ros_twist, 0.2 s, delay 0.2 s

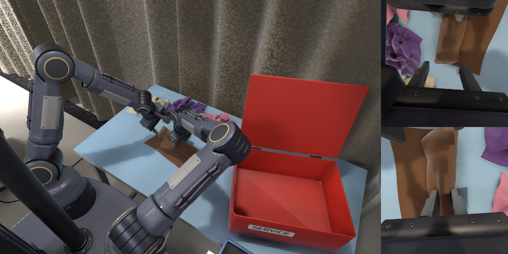R 514 -13 30, 16 26 -95, 99 -10 14, 26. L 502 79 88, 39 4 -92, -92 9 -38, 58. Base. Camera -65 -451 868, 59 38 -72, 54 -84 0

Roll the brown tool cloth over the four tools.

right_twist: {linear: {x: -0.003, y: 0.000, z: 0.009}, angular: {x: -0.05, y: -0.46, z: 0.00}}
right_gripper: {position: 0.021}
left_twist: {linear: {x: 0.024, y: -0.032, z: 0.003}, angular: {x: -0.06, y: 0.55, z: -0.02}}
left_gripper: {position: 0.058}
cmd_vel: {linear: {x: 0.000, y: 0.000}, angular: {z: 0.00}}
